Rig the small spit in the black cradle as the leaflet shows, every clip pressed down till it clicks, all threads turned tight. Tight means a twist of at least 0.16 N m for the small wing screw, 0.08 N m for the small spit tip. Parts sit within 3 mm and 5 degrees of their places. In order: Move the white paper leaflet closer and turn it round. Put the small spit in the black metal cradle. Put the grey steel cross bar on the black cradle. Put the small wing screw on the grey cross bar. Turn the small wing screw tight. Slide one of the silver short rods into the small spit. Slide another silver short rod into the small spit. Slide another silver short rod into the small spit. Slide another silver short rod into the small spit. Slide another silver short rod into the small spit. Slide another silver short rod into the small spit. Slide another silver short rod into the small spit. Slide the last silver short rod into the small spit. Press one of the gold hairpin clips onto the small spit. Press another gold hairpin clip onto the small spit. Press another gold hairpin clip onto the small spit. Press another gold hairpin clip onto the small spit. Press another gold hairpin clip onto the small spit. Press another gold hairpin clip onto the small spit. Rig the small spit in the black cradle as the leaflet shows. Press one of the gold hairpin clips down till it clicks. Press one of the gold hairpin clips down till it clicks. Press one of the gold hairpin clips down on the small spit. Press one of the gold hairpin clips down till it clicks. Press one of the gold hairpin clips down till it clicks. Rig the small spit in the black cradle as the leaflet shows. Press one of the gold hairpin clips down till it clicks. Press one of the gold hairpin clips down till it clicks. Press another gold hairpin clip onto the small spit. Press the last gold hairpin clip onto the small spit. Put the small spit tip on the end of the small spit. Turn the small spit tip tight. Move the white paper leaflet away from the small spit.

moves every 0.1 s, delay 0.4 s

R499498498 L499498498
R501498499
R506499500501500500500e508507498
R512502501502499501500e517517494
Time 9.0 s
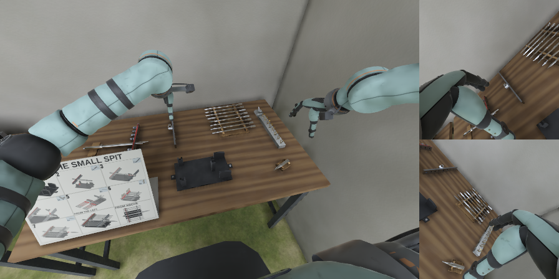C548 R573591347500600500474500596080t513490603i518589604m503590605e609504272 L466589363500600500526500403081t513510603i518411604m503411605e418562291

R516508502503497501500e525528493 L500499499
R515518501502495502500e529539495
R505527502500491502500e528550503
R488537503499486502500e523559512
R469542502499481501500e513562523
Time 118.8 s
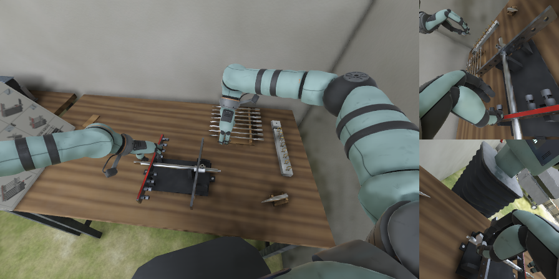C550 R515614342500600500475500403006t513528605i518547605m503546606e575552322 L450628333495598521408503460026t512480604i518441605m503441605e385557266

R486504490500472500500
R486504489500472500500
R487505489500472500500
R487505490501472500500e475500498
R487504490501472500500
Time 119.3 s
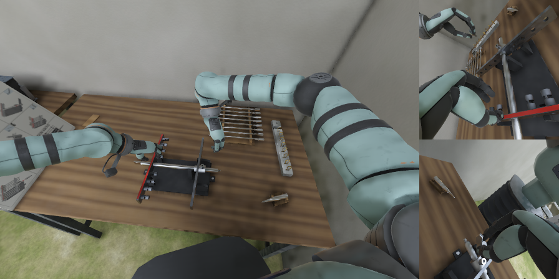C550 R507617337500600500530500404006t513528605i518547605m503546606e560554324 L450627332495598521408503460026t512480604i518441605m503441605e385556266

R487504490500472500500
R488506490500475500500
R491508492500479500500
R494510495500485501500
R497511496501492501500
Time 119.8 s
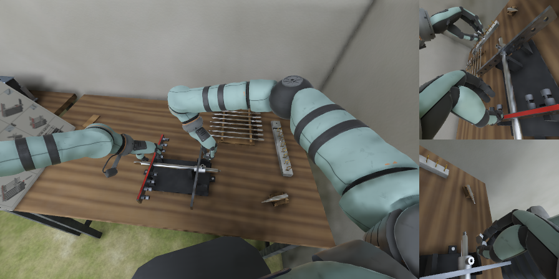C550 R500621332500600500575500434006t513528605i518547605m503546606e546555323 L450628332495598521408504460026t512480604i518441605m503441605e385556266

R499508497501496500500
R501505499
R501502500
hold
hold
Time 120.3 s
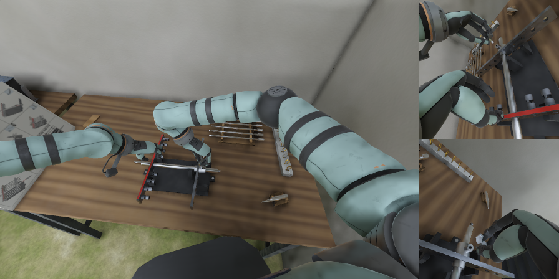C550 R495626329500600500591500459006t513528605i518547605m503546606e540560321 L450628333495598521408504460026t512480604i518441605m503441605e385557266

hold
hold
R502499499
R503499500 L503499499
hold
L502498499
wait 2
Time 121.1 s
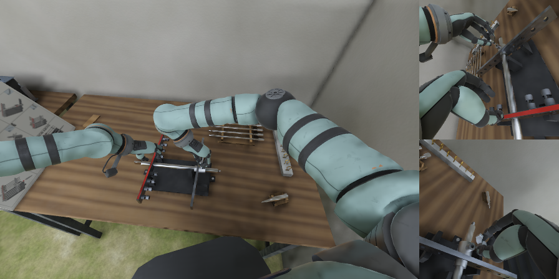C550 R495628329500600500592500460006t513528605i518547605m503546606e539562321 L450628332495598521408504460026t512480604i518441605m503441605e385557266

R501500500
R501501501
R501502501t503511496
R501503501
R501504501
R501504500
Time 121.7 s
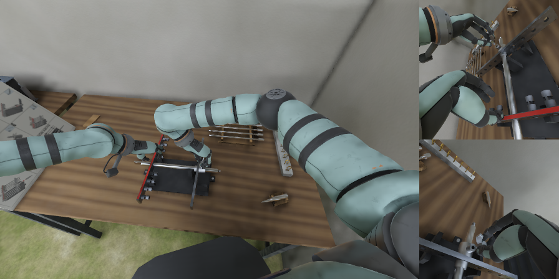C550 R496628329500600500592500460006t513528605i518547605m503546606e540562321 L451628333495598521408504460026t512480604i518441605m503441605e386557267

R501503499
Rt502512497m501498499
R501502499t502513496i498488495
Rt502515495i498487494m501497498
hold
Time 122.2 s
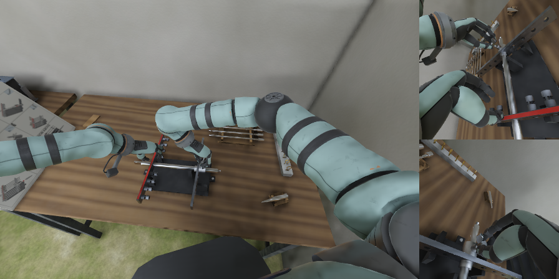C550 R496630330500600500592500460006t514528604i518547605m503545606e539564321 L451628333495598521408504460026t512480604i518441605m503441605e386557267

hold
R500500498
R500498498499500499500
R500497499
R500496499499500499500
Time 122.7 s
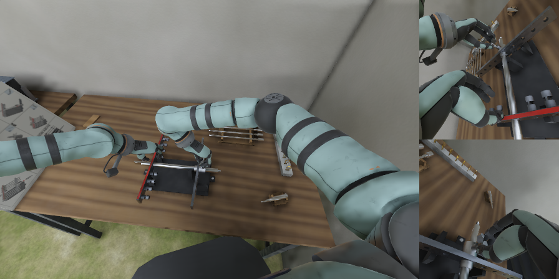C550 R496631331500600500592500460005t513528604i516547605m504545605e539564321 L451628333495598521408504460026t512480604i518441605m503441605e385557267

Rt501511497i501490497m500499500
R501497499
hold
Ri499490496m500498499
hold
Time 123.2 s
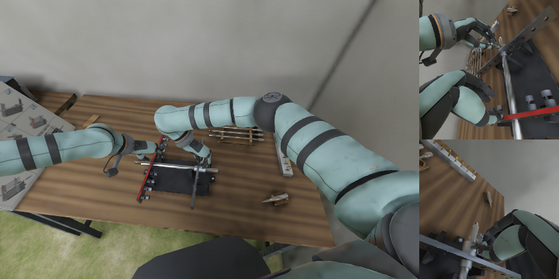C550 R496630330502600499592498460006t514527604i516547605m504545605e538563320 L451628333495598521408504460026t512480604i518441605m503441605e386557267

R502497499
R502495499
R501496499501500500500
hold
hold
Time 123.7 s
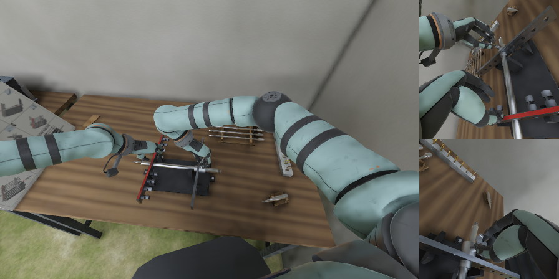C550 R495629330502600499592498460006t513527605i518547606m504546606e538563321 L451628333495598521408504460026t512480604i518441605m503441605e385557267

R501500499
R501501498
R501503498500500499500
R502504499
R502503499
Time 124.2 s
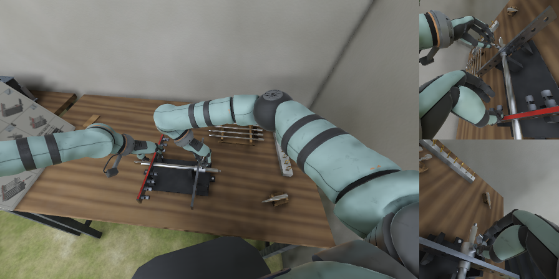C550 R496629330502600499592498460006t513527605i517547605m504546606e538562321 L451628333495598521408504460026t512480604i518441605m503441605e385557267

R501502499t502512496
Rt502514496i500489496m500497499
Rt502515495i500488495
Rt502516494
hold
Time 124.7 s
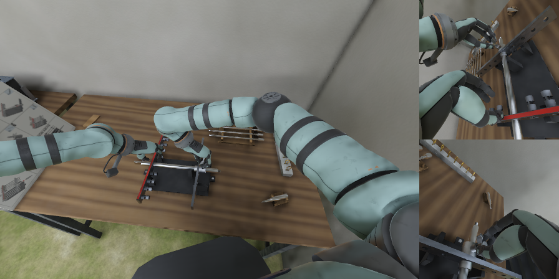C550 R496630330503600499592497460006t513527605i517547605m504546606e538563320 L451628333495598521408504460026t512480604i518441605m503441605e386557267

Rt502515495m500496498
hold
R502499499
R502498499499500500500
R502497500
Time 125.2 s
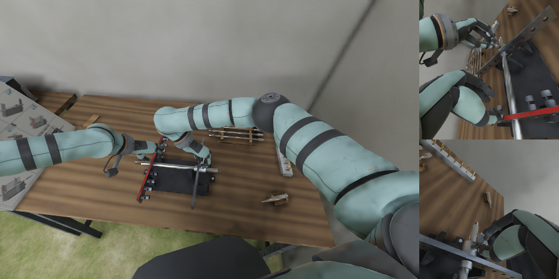C550 R496631330503600499592497460004t513529604i520546605m503546606e537564320 L451628333495598521408504460026t512480604i518441605m503441605e386557267

R502496500499500500500t502509498i497491496m501497499
hold
hold
hold
R501497500499500500500
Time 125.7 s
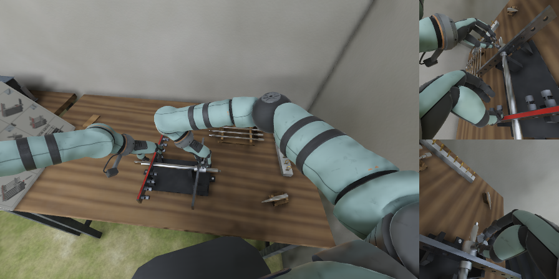C550 R496630330503600498592497460004t513529604i520546605m503546606e538563320 L451628333495598521408504460026t512480604i518441605m503441605e386557267

R501495500
R501496499499500500500
hold
hold
R502500501499500499500
